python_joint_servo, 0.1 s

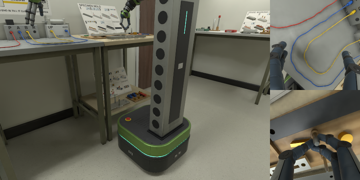R joints 3 12 69 40 -74 93, 554 -179 914, 2 -1 -100, -27 -96 0, 0, tips 0 -9 142, 12 14 147, -12 -4 141. L joints 69 7 80 61 -91 65, 387 586 988, 44 6 -90, 72 -62 31, 126, tips 0 75 145, 12 -74 147, -12 -74 147. Torso joints 845. Base. Camera -700 847 974, 68 -62 -39, -67 -74 1
right.servo_j([0.057, 0.216, 1.197, 0.706, -1.294, 1.622])
right.gripper.move(0.000)
right.move_thumb(0.000, -0.009, 0.142)
right.move_index(0.012, 0.014, 0.147)
right.move_middle(-0.012, -0.004, 0.141)
left.servo_j([1.196, 0.128, 1.400, 1.061, -1.591, 1.140])
left.gripper.move(0.126)
left.move_thumb(0.000, 0.075, 0.145)
left.move_index(0.012, -0.074, 0.147)
left.move_middle(-0.012, -0.074, 0.147)
torso.move(0.845)
base.move(0.000, 0.000, 0.000)

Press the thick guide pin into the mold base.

right.servo_j([0.056, 0.209, 1.229, 0.703, -1.313, 1.639])
right.move_thumb(0.000, 0.014, 0.129)
right.move_index(0.012, -0.014, 0.133)
right.move_middle(-0.012, -0.014, 0.135)
